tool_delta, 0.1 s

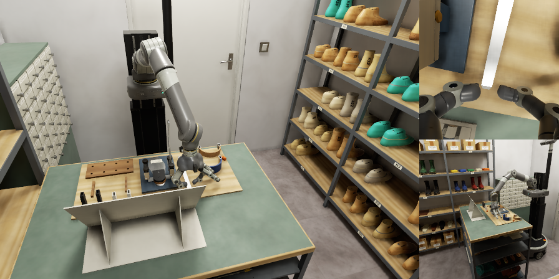R -56 827 892, 0 100 0, 90 0 43, 23, tips 0 -24 158, 30 125 156, 0 22 160, -30 124 157. Base. Camera 858, 2 55 84, 100 -4 0

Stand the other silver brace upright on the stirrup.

R500500504499500501501t500500500i500500500m500500500r500500500 B500500500
